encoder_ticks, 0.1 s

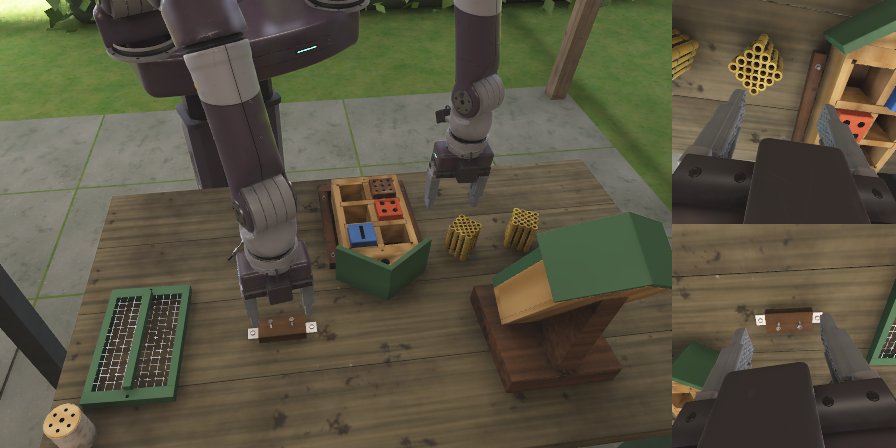R joints -1 55 18 81 1 25 17, 505 -176 143, 1 1 -100, -28 -96 -1, 71. L joints 5 44 33 87 2 16 -33, 440 218 133, -1 -1 -100, -44 -90 1, 75. Torso joints 871. Base. Camera 911 -325 763, -60 36 -71, 52 86 0
2032,2678,2253,2969,2060,2334,2237,71,2102,2552,2423,3040,2071,2228,1677,75,871,0,0,2048

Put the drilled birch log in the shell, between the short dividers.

2115,2670,2261,2978,2046,2324,2195,73,2174,2602,2385,2968,2048,2286,1536,75,871,0,0,2048
